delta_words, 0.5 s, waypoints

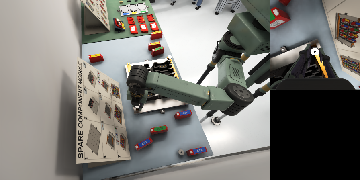R 1 670 289, -1 100 1, -98 -1 22, 23. Base. Camera 1596, -1 87 49, 100 2 0

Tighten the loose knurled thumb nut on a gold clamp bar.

R right 0 cw 65 close 3 B500500500
